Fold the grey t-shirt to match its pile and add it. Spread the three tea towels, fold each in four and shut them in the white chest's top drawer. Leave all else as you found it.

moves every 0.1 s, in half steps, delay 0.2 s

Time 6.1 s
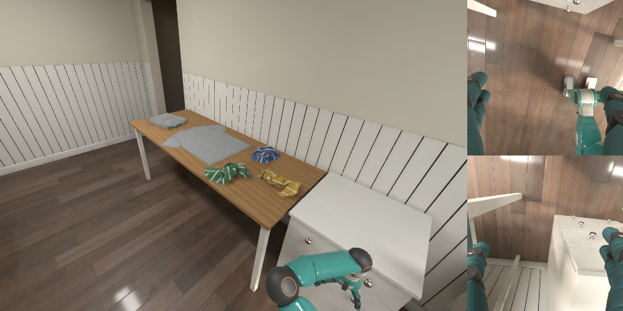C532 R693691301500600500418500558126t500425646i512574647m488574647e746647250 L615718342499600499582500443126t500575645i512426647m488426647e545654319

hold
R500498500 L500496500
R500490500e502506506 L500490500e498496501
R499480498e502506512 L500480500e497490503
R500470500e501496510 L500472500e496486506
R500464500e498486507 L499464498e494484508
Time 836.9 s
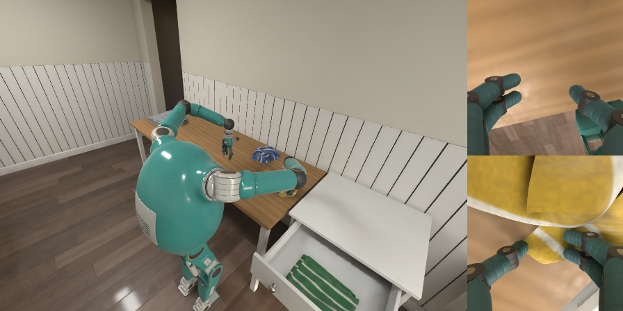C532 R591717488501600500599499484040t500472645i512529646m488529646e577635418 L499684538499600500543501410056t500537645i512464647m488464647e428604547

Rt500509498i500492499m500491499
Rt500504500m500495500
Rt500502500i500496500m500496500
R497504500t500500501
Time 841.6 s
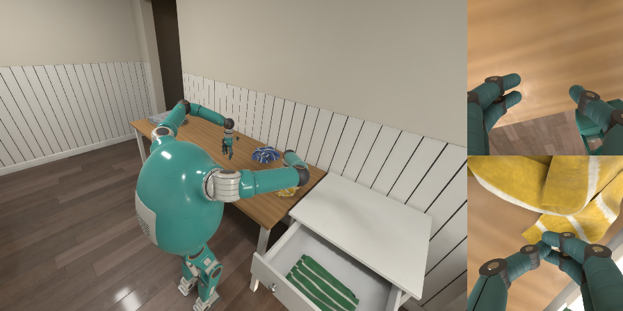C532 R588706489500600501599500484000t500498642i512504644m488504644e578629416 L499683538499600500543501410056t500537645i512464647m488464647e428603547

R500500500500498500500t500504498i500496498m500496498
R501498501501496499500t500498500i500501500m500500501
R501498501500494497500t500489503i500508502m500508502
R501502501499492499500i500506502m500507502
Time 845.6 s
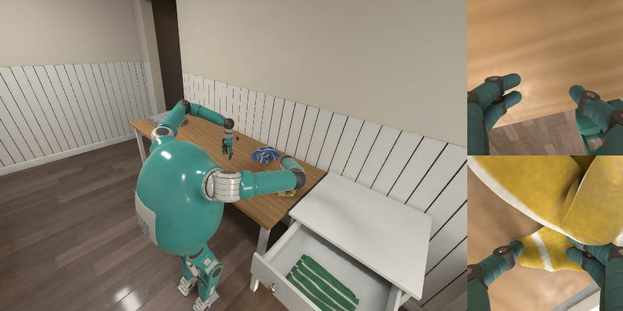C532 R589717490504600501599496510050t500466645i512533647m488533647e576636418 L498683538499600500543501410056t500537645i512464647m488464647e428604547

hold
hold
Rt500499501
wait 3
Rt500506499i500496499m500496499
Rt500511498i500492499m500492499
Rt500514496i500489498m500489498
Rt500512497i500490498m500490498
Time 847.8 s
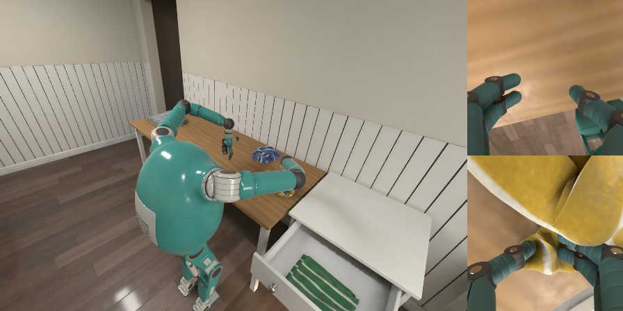C532 R589717490504600501599496510027t500479644i512523645m488523646e576636419 L498683538499600500543501410056t500537645i512464647m488464647e428604547

R499508499
Rt500500501i500499500m500498499
R499508499t500505499i500496499m500494499
Rt500508498i500493498m500491498
Rt500511497i500491498m500490498
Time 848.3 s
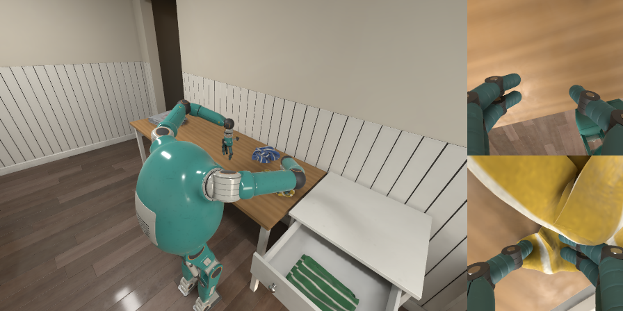C532 R589717490504600501599496510030t500477645i512524646m488525646e576636419 L498683538499600500543501410056t500537645i512464647m488464647e428604547

Rt500510497i500491498m500492498
Rt500508498i500492499m500493499
R499506499
Rt500501501i500497501m500498500
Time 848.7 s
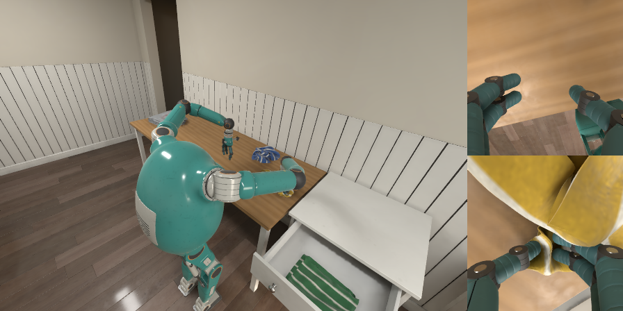C532 R589718490504600501599496510009t500489642i512514644m488514644e576636419 L499683538499600500543501410056t500537645i512464647m488464647e428603547

R499508499t500498502i500499502m500500501
Rt500497502i500500501m500501501
Ri500501501
R499510499t500498501i500501501
Rt500497501i500502501m500502501
Rt500496502i500502502
R499508499i500504502m500503502
Rt500499501i500501501m500501501
Rt500503499i500499500m500497499
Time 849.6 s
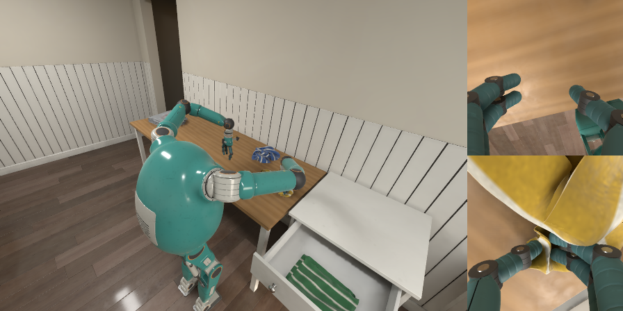C532 R589717490504600501599496510008t500488644i512513645m488513645e576636418 L498683538499600500543501410056t500537645i512464647m488464647e428604547

Rt500505499i500497500
R499508499t500506498i500496499m500496498
R499506499t500507497i500494499m500494498
Rt500507497m500494498
R499506499i500495499m500495499
R499508499i500495499m500495499
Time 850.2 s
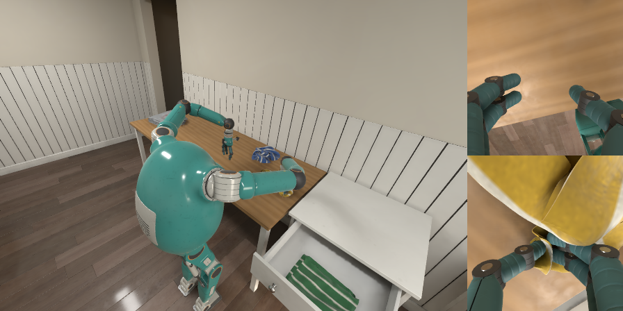C532 R589718490504600501599496510000t500493642i512510644m488509644e576636418 L498683538499600500543501410056t500537645i512464647m488464647e428604547

Rt500505498
hold
Rt500506498i500495499
hold
Ri500494499
Rm500495498
Rt500506497
Rt500507497
Ri500494498
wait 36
R497486500 L501496501
R494472497499498501500
R494454500499496501500
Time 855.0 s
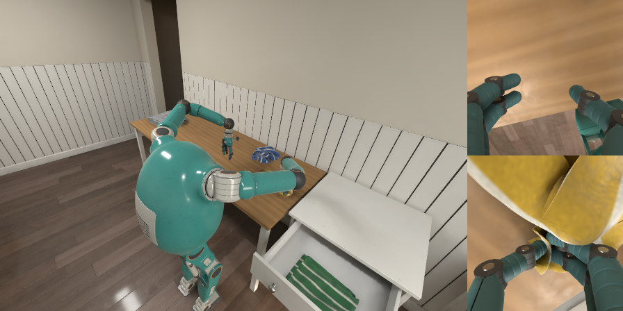C532 R589717490504600501599496510000t500494643i512508644m488508644e577635418 L498683538499600500543501410056t500537645i512464647m488464647e428603547

R493442498i500495498m500494498
R493430501499496501500
R489426503499494501500
R490424504499490499500
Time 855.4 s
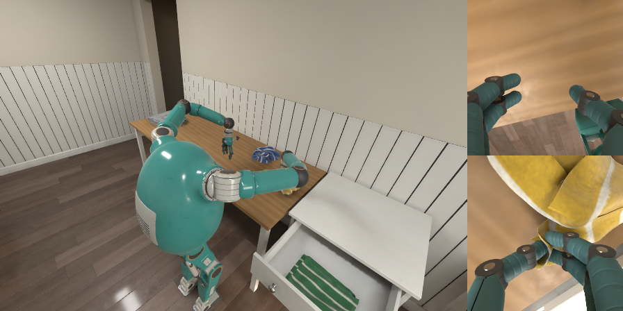C532 R588704490503600501599496513000t500494642i512508644m488507644e578629417 L499682538499600500543501410056t500537645i512464647m488464647e428603547

R489424505500486497500e503454497
R486424508501482499500e501454499
R486424511501480499500
R484426512503478497500
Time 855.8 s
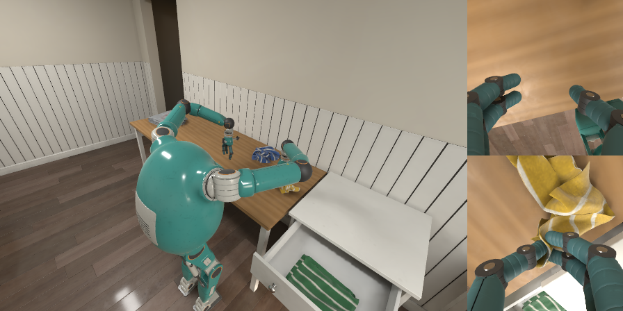C532 R585687491505600502597495523000t500494643i512508644m488507644e579620416 L499682538499600500543501410056t500537645i512464647m488464647e428603547

R483426514503478497500
R483426514502478496500
R481426515502478496500
R481426518503480497500
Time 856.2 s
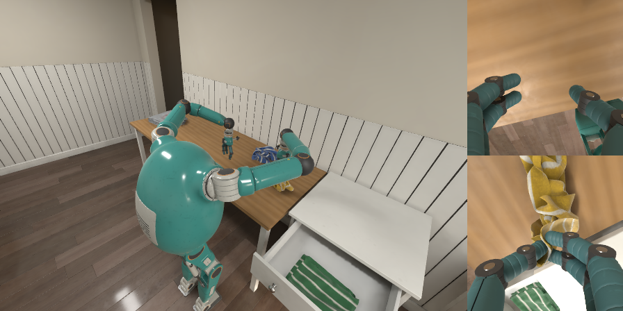C532 R582671494507600505592492538000t500494643i512508644m488507644e578612416 L499682538499600500543501410056t500537645i512464647m488464647e428603547

R481426518503480497500e488460511
R481426515502478496500
R483426514502478496500
R484426512502476496500
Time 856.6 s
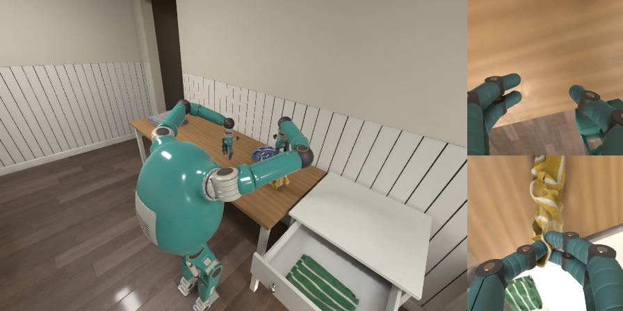C532 R578654498509599508584488552000t500494643i512508644m488507644e576604418 L499682538499600500543501410056t500537645i512464647m488464647e428603547

R483426511502472493500
R483426511500468489500
R481426512502466487500
R481426512502464487500i500494498e481458507
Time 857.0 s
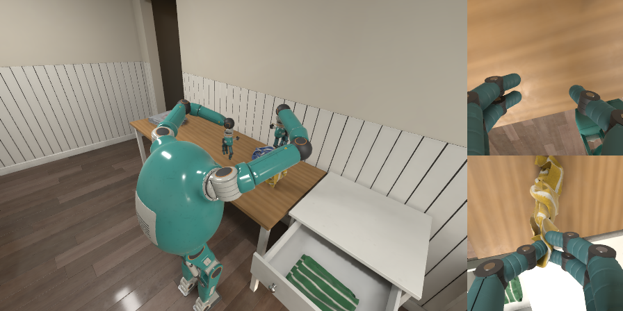C532 R574638500513599511571483568000t500494643i512508644m488507644e573597420 L499682538499600500543501410056t500537645i512464647m488464647e428603547

R481428509502466487500
R483426508500466486500
R484426507500466486500
R486426508502466487500
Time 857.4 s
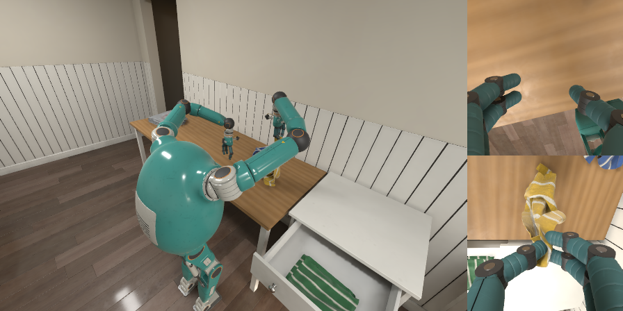C532 R570622503519597517549476584000t500494643i512508645m488507644e569588422 L499683538499600500543501410056t500537645i512464647m488464647e428603547

R486426508502466487500
R486426505500466486500
R487424504500466483500t500506497
R489424503502468482500e475460499
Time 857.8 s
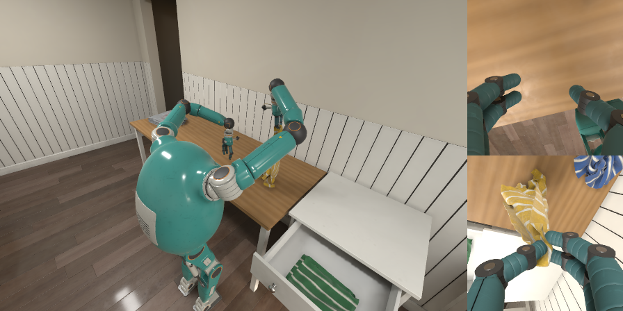C532 R567607504523595522526472592000t500494643i512508645m488507644e566583423 L499683538499600500543501410056t500537645i512464647m488464647e428603547

R490426504500470483500e472460499
R491432503500472483500
R493442501499476484500
R494452500500480489500
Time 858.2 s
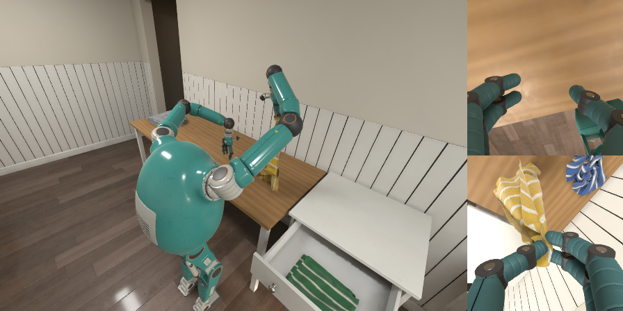C532 R565589505530591530497470595000t500494642i512508645m488507644e559573423 L499683538499600500543501410056t500537645i512464647m488464647e428603547

R496466501500486492500
R499484501500492494500
R500494500
hold
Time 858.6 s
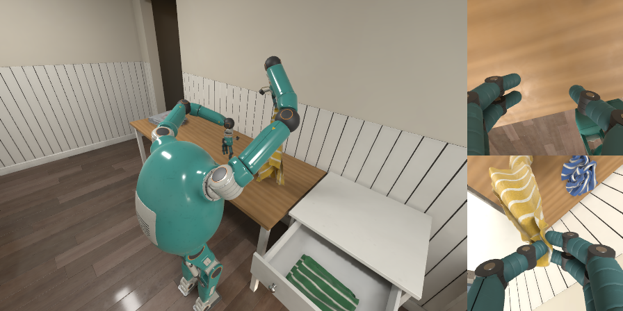C532 R564582505532589533484471594000t500494642i512508645m488507644e556570424 L499682538499600500543501410056t500537645i512464647m488464647e428603547

hold
hold
hold
R501502501
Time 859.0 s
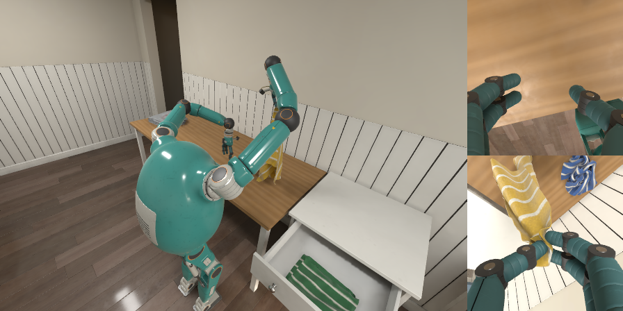C532 R564582505532589533484471594000t500494642i512508645m488507644e556570423 L499683538499600500543501410056t500537645i512464647m488464647e428603547

R501502504
hold
R501500501
hold
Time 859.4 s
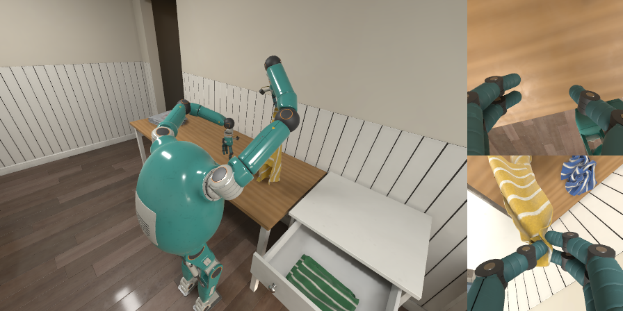C532 R564582506532589533484471594000t500494642i512508645m488507644e556570424 L499683538499600500543501410056t500537645i512464647m488464647e428603547

R500500500
hold
hold
hold
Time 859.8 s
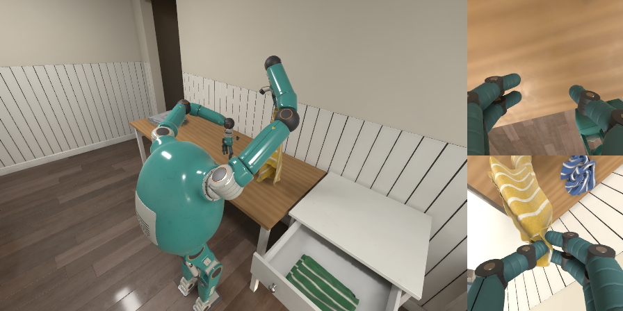C532 R565582506532589533484471594000t500494642i512508645m488507644e556570424 L499683538499600500543501410056t500537645i512464647m488464647e428603547

hold
hold
hold
hold
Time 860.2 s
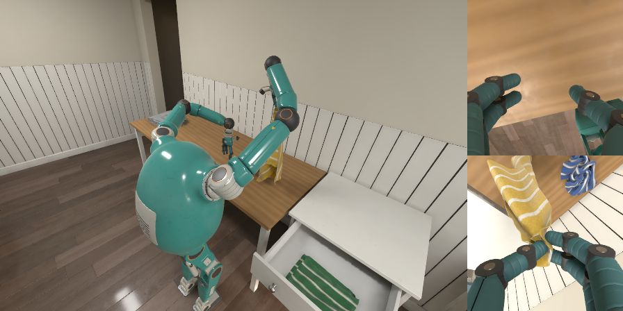C532 R564582506532589533484471594000t500494642i512508645m488507644e556570424 L499683538499600500543501410056t500537645i512464647m488464647e428603547

hold
hold
hold
hold
